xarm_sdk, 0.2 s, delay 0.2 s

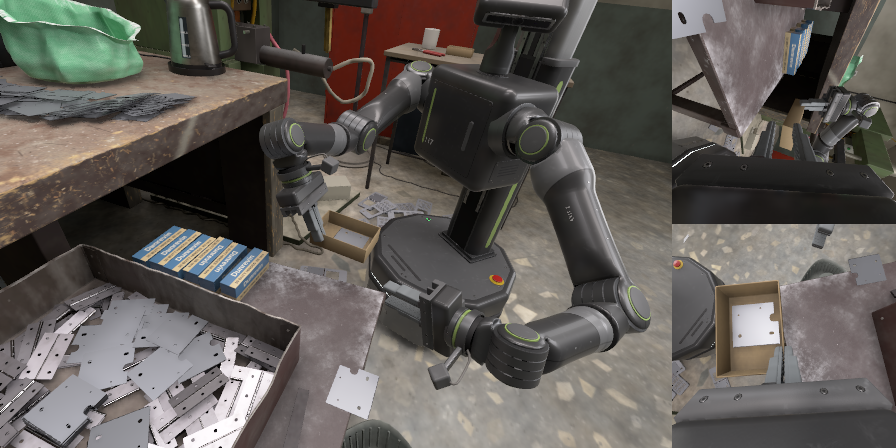R 582 156 109, -28 33 -90, 77 64 0, 2. L 520 351 100, 31 -91 -26, 20 -20 96, 24. Camera 822 666 538, -39 -72 -58, -90 42 9
right.set_servo_cartesian([582.1, 156.4, 108.9, 180.0, -25.7, 129.9])
right.set_gripper_position(14)
left.set_servo_cartesian([519.7, 350.6, 99.5, 105.1, 7.1, 20.8])
left.set_gripper_position(186)

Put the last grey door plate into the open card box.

right.set_servo_cartesian([582.0, 156.2, 109.0, 180.0, -25.7, 129.9])
right.set_gripper_position(3)
left.set_servo_cartesian([525.4, 431.5, 68.1, 101.7, -0.7, 33.4])
